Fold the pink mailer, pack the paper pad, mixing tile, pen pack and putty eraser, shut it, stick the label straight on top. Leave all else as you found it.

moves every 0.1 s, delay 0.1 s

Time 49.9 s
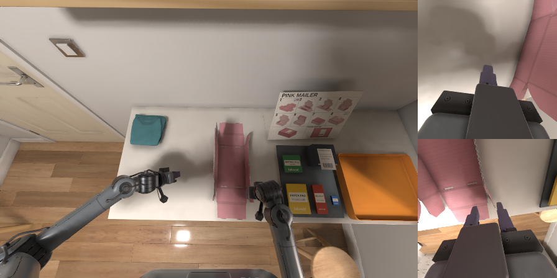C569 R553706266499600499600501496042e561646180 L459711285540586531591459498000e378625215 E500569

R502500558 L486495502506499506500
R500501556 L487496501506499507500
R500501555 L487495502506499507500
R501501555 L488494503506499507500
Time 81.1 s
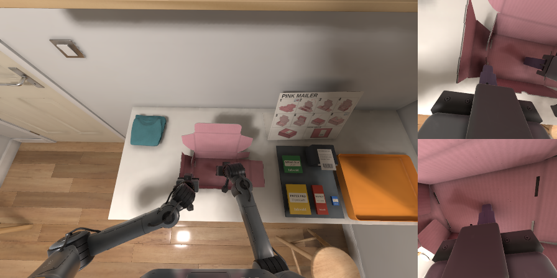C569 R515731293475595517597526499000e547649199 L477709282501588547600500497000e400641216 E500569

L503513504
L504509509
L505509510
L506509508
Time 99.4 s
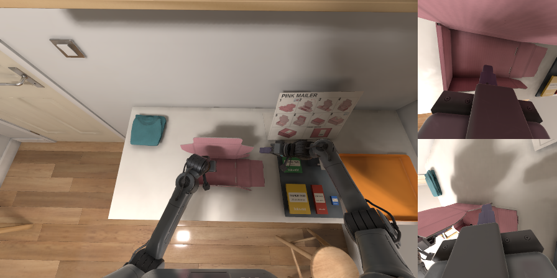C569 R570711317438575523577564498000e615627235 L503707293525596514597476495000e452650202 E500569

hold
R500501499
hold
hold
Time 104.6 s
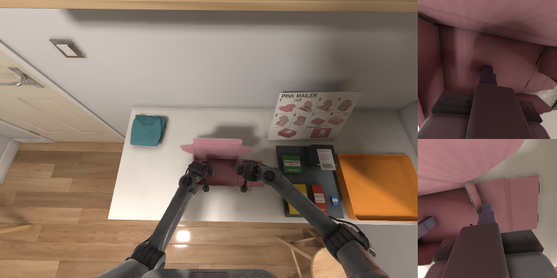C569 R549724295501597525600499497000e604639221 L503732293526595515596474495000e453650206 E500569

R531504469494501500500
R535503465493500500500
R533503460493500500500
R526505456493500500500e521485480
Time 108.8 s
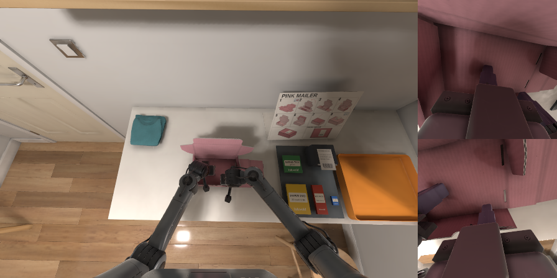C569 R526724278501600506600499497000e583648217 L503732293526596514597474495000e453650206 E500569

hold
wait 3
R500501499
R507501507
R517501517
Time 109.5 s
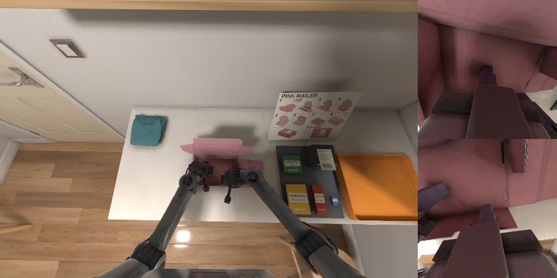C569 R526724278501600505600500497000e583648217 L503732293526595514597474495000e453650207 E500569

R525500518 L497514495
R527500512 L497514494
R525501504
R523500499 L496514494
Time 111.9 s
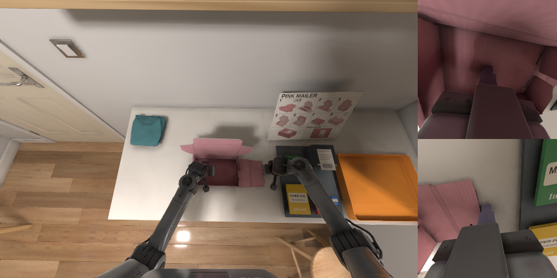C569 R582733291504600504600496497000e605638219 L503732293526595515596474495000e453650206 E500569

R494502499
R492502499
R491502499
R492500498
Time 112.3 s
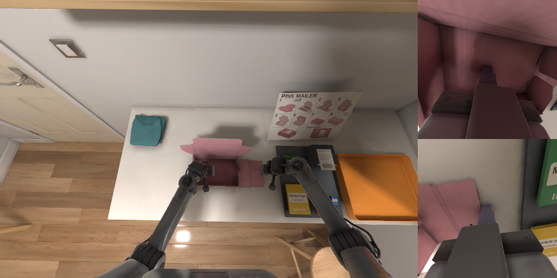C569 R580733291505600504600495497000e604639220 L503732293526595515597474495000e453650206 E500569

R493497498
R494493498
R493490498
R492488498
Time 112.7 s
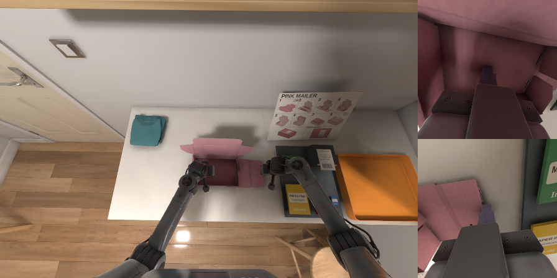C569 R579729291505600504600495497000e604639219 L503732293526595515597474495000e453650206 E500569

R491487498500500502500
R490484498500500506500
R488479498501500511500
R484479498503500517500e508497491
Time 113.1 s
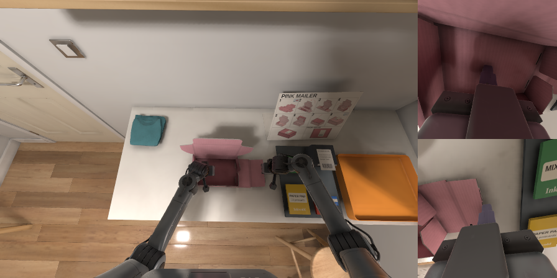C569 R577722291498600504600502497000e604639218 L503732293526595515597474495000e453650206 E500569

R481483499504501522500
R476488499504501526500
R475493499505501528500
R483506499505502525500
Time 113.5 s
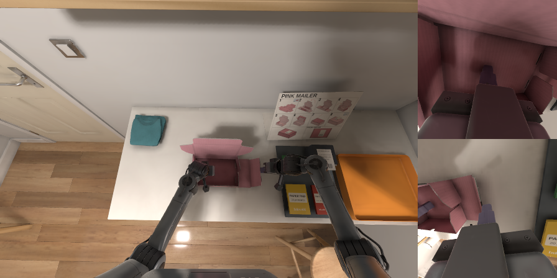C569 R568716292463592511593538497000e606638213 L503731293526595515597474495000e453650206 E500569

R492519499505502522500
R494525499503501519500
R495525498501501515500
R493521498501501511500
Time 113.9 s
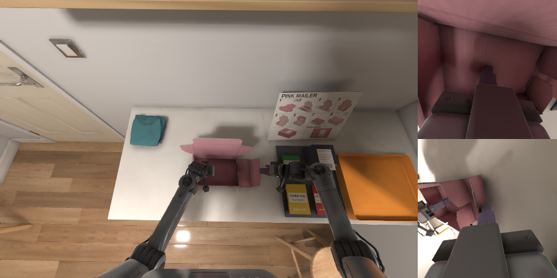C569 R566725292439577515578562498000e603640215 L503731293526595515597474495000e453650206 E500569

R493518498501500508500
R497510499
hold
hold
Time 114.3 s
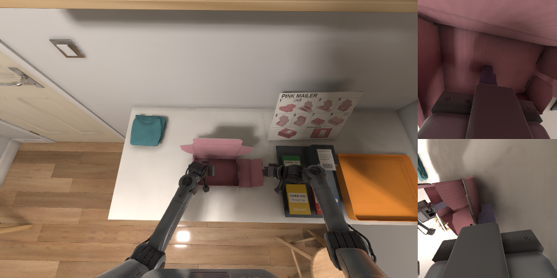C569 R564730292433573516573568498000e601641219 L503731293526595515596474495000e453650206 E500569

hold
R496494500499500500510
R493487501500501500520
R493486501501502500500
R494488499503502500534
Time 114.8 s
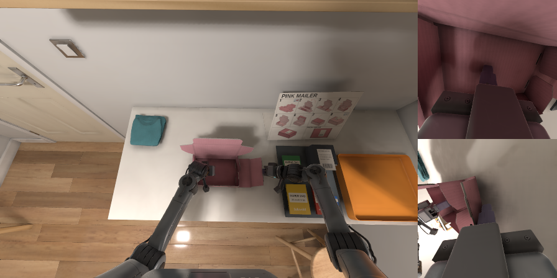C569 R563726292434573517574568498007e602641216 L503731293526595515597474495000e453650206 E500569

R491488499505504500500
R487488499506506501513
R483489499506506501500
R481490499506506500500
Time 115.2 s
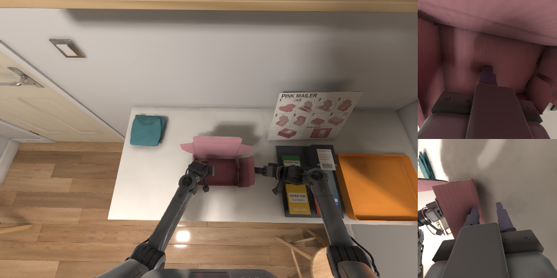C569 R559720293435571527573568498042e600642205 L503731293526595515597474495000e453650206 E500569

R478492499506505500500
R477494500505505500506
R478496500504504501500
R481496501504503503510
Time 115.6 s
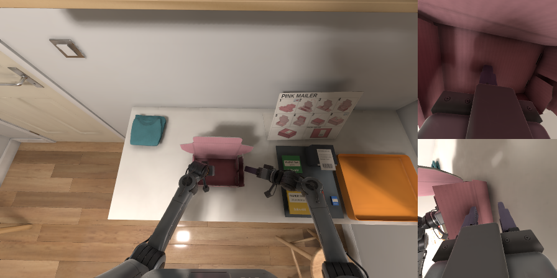C569 R551716293437568538573568497048e594644196 L503731293526595515597474495000e453650206 E500569

R483495501
R483494500501500501510
R485493500
R485492499
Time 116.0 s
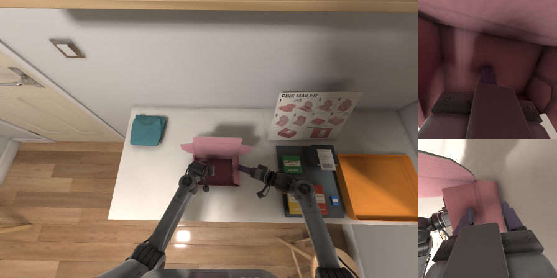C569 R544714294436565541571570498068e591645194 L503731293526595515597474495000e453650206 E500569

R484491499
R484493499500500499500e489502497
R487501499500501490500
R489508499501502481500
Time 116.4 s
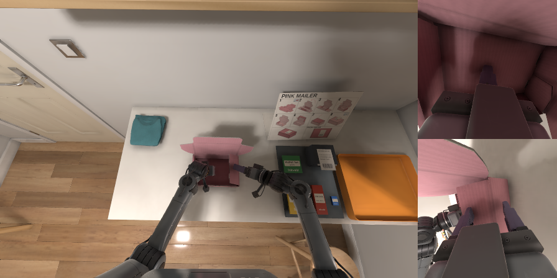C569 R537710294438567541573568498068e586646192 L503732293526595515597474495000e453650206 E500569

R492512498502502477500
R495513499502502476494
R497514498502502476500
R499514498501501478488
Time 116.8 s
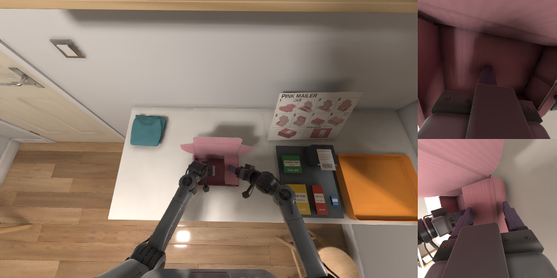C569 R534715294465582545592540498068e582647188 L503732293526595515596474495000e453650206 E500569

R500515497501501483500
R502515497502501488480
R504514497503501489500
R501514497503500489492
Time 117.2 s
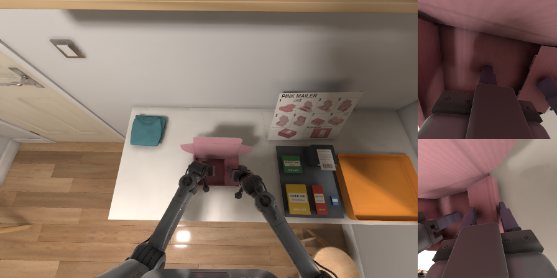C569 R535720294485586548598518497048e583647191 L503732293526595515597474495000e453650206 E500569

R503514497503501490500
R502515497504500492490e503502510
R504516497503500493490e502502510
R501517496502500494496
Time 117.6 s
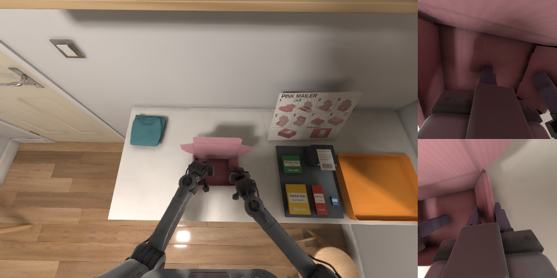C569 R536724294498584554600505497031e584647195 L502732293526595515597474495000e453650206 E500569

R504512497501500496497
R506509496499500498490
R506509496499500498490
R506509496499500498490
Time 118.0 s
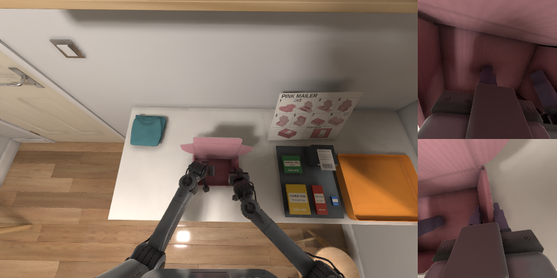C569 R537726294500583555600501497029e585647195 L503732293526595515596474495000e453650206 E500569

hold
R506508496498501496490
R506508496498501492490
R507506496498501489490
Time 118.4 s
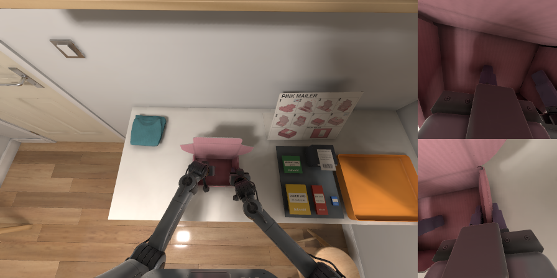C569 R537726294498583556600504498024e585647195 L503732293526595515596474495000e453650206 E500569

R508506496498501489490
R508506496498501491490
R506507497498501499490
R504507497498501505491
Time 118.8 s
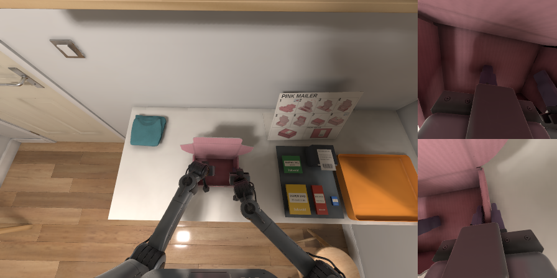C569 R539726294502583556600499498016e585647195 L503732293526595515597474495000e453650206 E500569

R503507497498500499493
R504506497498500490493
R505506496498500489493
hold
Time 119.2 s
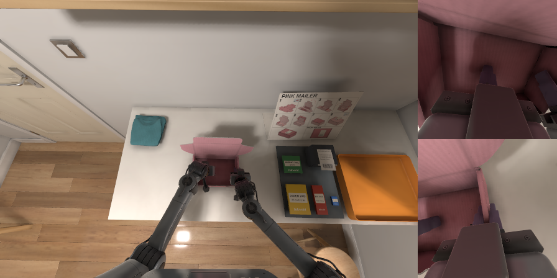C569 R539726294503583556600498497014e585647196 L503732293526595515597474495000e453650206 E500569

R503506496498500498500
R502506496498500502500
R502506496499500502500
hold
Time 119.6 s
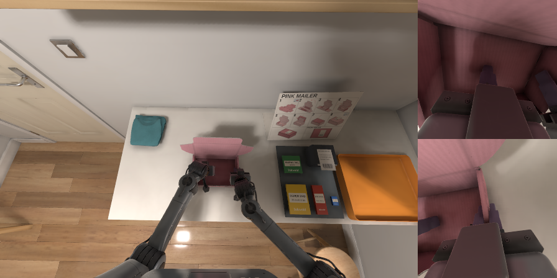C569 R539726294502583556600500497013e585647195 L503732293526595515597474495000e453650206 E500569

hold
R502507496498500500507
R502508497
R502510497
R502512497
R502514496
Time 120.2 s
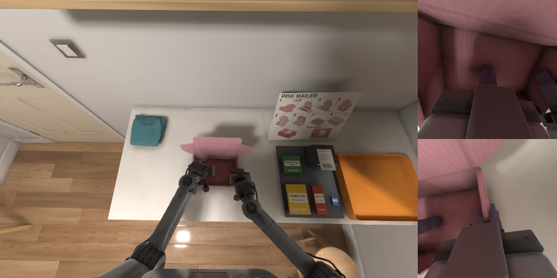C569 R539726294501583555600500497014e585647195 L503732293526595515597474495000e453650206 E500569

R502515497499500499500
R502517497
R502515497
R502516496499500500507
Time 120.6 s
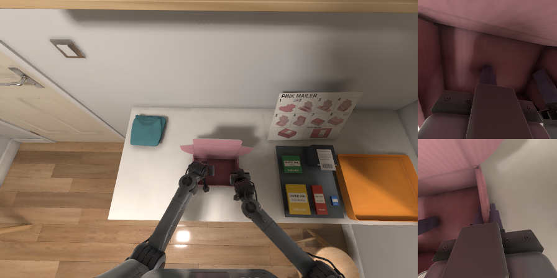C569 R539728294502584555600500497014e584647195 L502732293526595515597474495000e453650206 E500569

R502516496
R502515496499500499507
hold
hold
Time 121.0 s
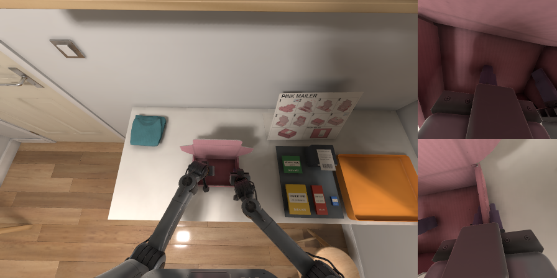C569 R539729294502584554600500497014e584647196 L503732293526595515597474495000e453650206 E500569

R502513497501500500500
hold
R502512497
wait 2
R501507497501500499490
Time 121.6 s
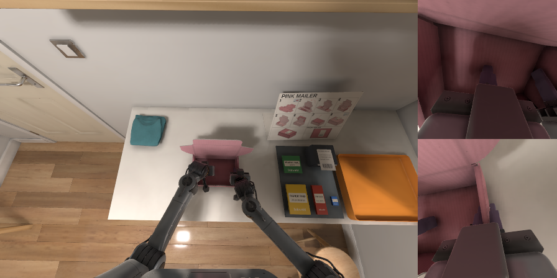C569 R539729294501584554600500497014e584647196 L503732293526595515597474495000e453650206 E500569

R501503497501500499510
R501502497
hold
R501504497
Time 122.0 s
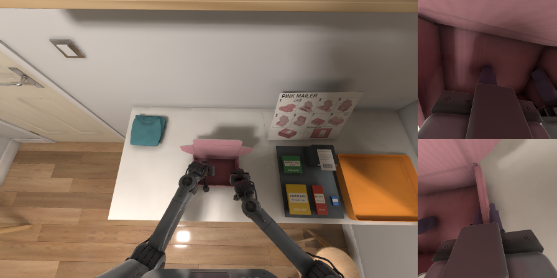C569 R539728294502584554600500497024e584647196 L503732293526595515597474495000e453650206 E500569

R501508497
R501510497501500500492
R502512497
R502512497
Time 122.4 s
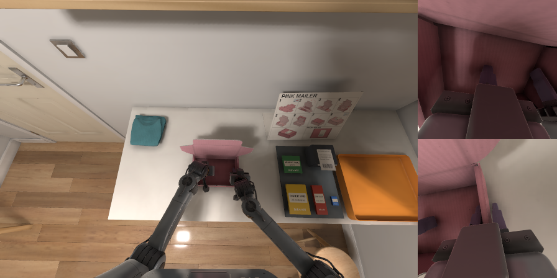C569 R539729294501585553600500497024e584648196 L503732293526595515597474495000e453650206 E500569

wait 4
R502511498
hold
hold
R502508497503500499513 L497511496
R502506496 L498507497
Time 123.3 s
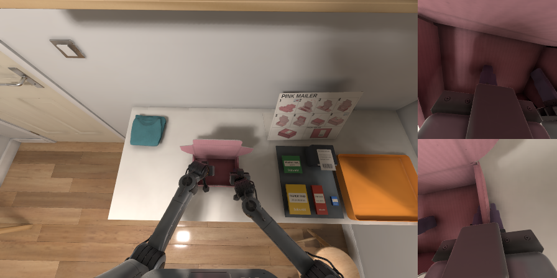C569 R539729294502585552600500497016e584648196 L503732293526595514597474495000e453650206 E500569

R501503497 L499502498
R500501497 L499496499
R500501498 L499484500
R501498499 L500474500
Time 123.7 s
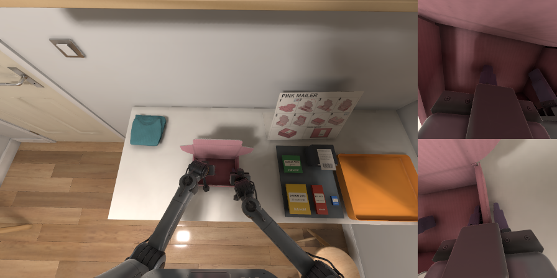C569 R539728293502585553600500497029e584647196 L502728293525596514597475496000e453650206 E500569

R501483500 L500467500
R501465500e513495496 L501463500
R501454500e516494498 L501462500
R499452498499501500471e513495499 L497465499499502501500
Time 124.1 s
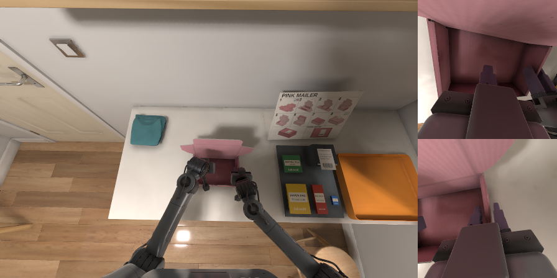C569 R539715293502584554600500497029e589646194 L503712293525596515597475496000e452650202 E500569

R491466484492505503500 L481473491497508504500
R484482468485509506500 L464481482495514508500
R479489459480512507500 L455485477494517510500
R479489456478513508500 L456485478494518509500
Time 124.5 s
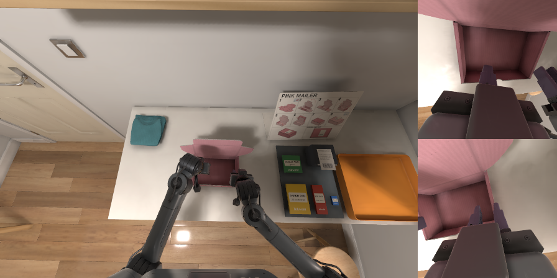C569 R533703281501593537599505485020e587646193 L489701286517598505597484479000e450650198 E500569

R480489459479512508500 L464487482495516508500
R481490459480511507500 L472491485495512507500
R484492466483510505500 L484496492497506504500
R488493476487508504500 L495499498499502501500
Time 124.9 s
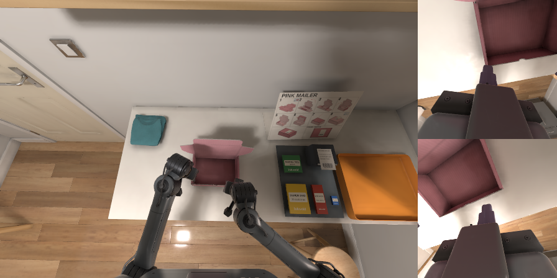C569 R525698264494599510594509466000e586647195 L477697280508600497593491463000e448650195 E500569

R493497487492504502500
R497500495 L500501500
hold
R500500500500500500500
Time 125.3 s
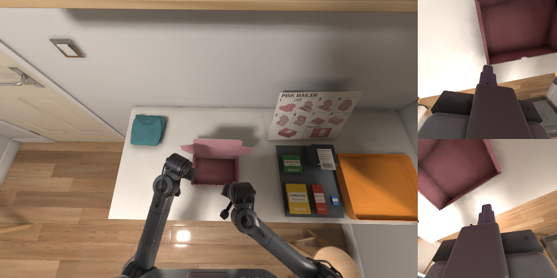C569 R523697260493600503592508463000e584647195 L477697280508600496592491463000e448650195 E500569

hold
hold
R501501501
hold
hold
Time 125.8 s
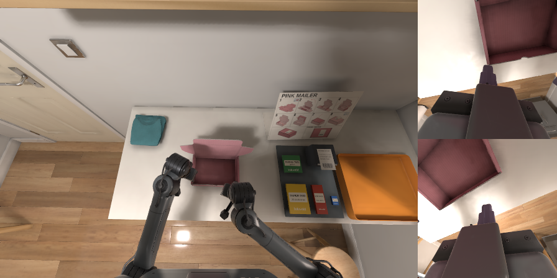C569 R524697261493600503592508463000e584647195 L477697280508600496592491463000e448650195 E500569

hold
B500499498
B500496490
B501492479
B502488468
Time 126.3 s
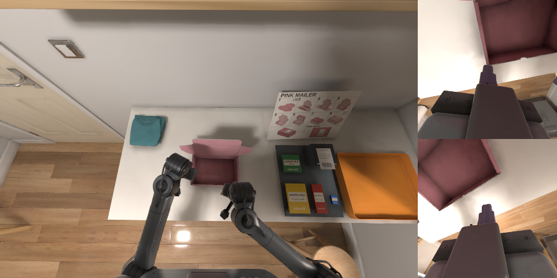C569 R523697261492600503592508462000e585647194 L477697280508600496592491463000e449650196 E500569

B503484459
B503480450
B503476442
B504474435
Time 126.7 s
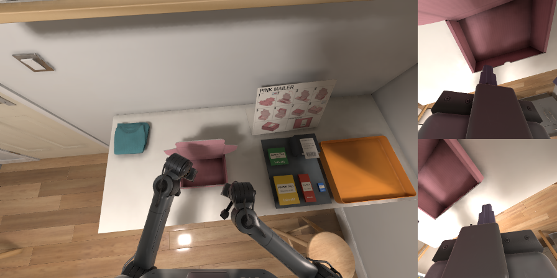C569 R523697261492600503592508463000e585647193 L477697280508600496592491463000e450650197 E500569

R500501500 B504472429
B504471425
B504470424
B503470424
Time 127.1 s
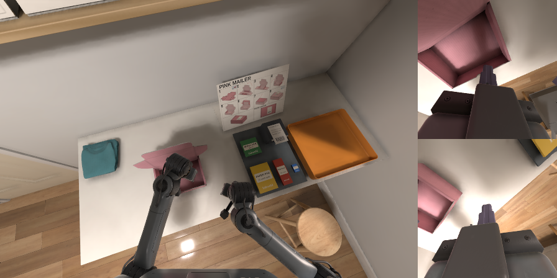C569 R523698261492600503592508463000e585647192 L477697280508600496592491463000e450650197 E500569

B503470424
R500500499 B504471426
B504473431
B503475437
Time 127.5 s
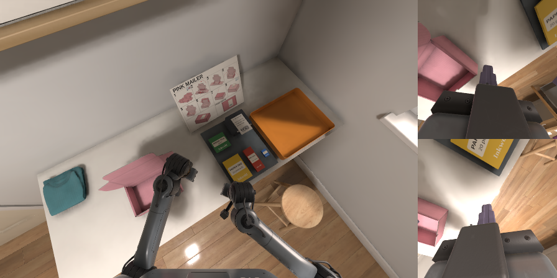C569 R524698261492600503592508463000e585647193 L477697280508600496592491463000e449650197 E500569

B503477443
B503480451
B502485460
B502489470
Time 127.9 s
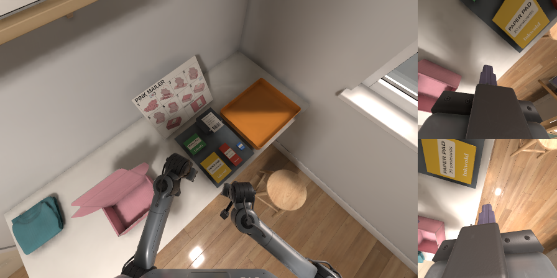C569 R524698261492600503592508463000e584647193 L477697280508600496592491463000e449650196 E500569

B501492481
B501496491
hold
hold
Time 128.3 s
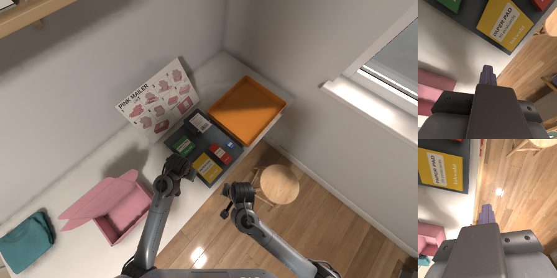C569 R524698261493600503592508463000e584647195 L477697280508600496592491463000e448650195 E500569

hold
hold
hold
hold
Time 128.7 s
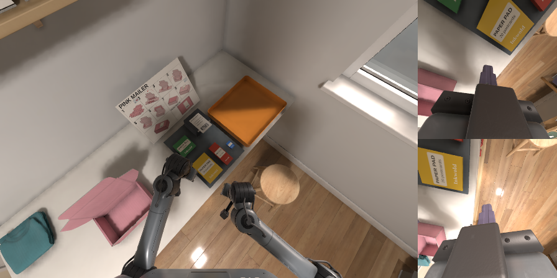C569 R523698261493600503592508463000e584647195 L477697280508600496592491463000e448650195 E500569

R497505507500504500500 L501505511500504500500
R494511514500509500500 L502510523500508500500
R490515523500512500500 L502513536500511500500
R489519526500515500500 L503517542500513500500
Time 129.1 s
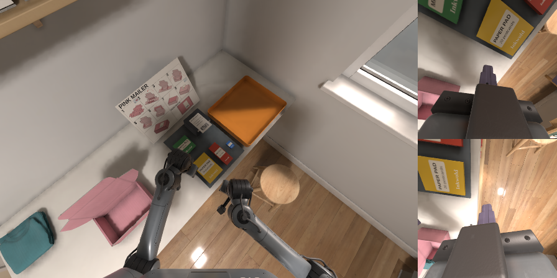C569 R521702266493600504587508452000e577649197 L478701289508600495588491453000e450650205 E500569

R489521527501517500500 L503518545500514500500
R489522525501516500500 L503519544500514500500
R491525520500511500500 L504524539501513499500
R494529514500507500500 L503529531501510499500
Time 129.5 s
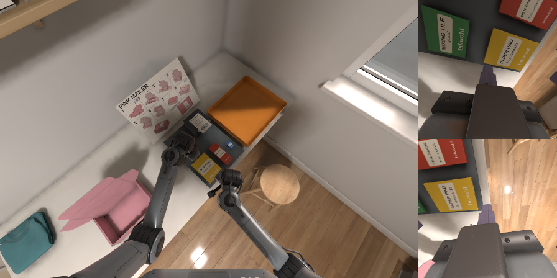C569 R516712277494600505574508434000e560651200 L479710308507600493576490435000e451648226 E500569

R497529506 L502532517501506500500
R499526502 L501533505
R500525500 L501531498
R499523501 L501525497
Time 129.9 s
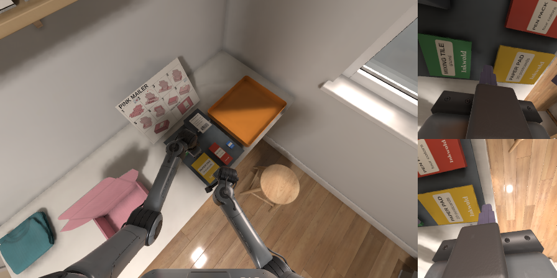C569 R515725279494600505573508432000e548649197 L480725312506600493572491431000e448646234 E500569

R496515503 L504516496
R495508505 L506508495
R494503506e501501506 L507503494
R495501505e505502505 L505500495
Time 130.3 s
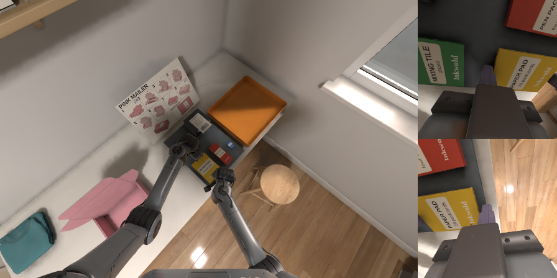C569 R513729281494600506573508432000e545649199 L482729310507600494572491431000e448646234 E500569

R496500504 L505500495
R496499504 L504501495
R496499504 L504501496
hold
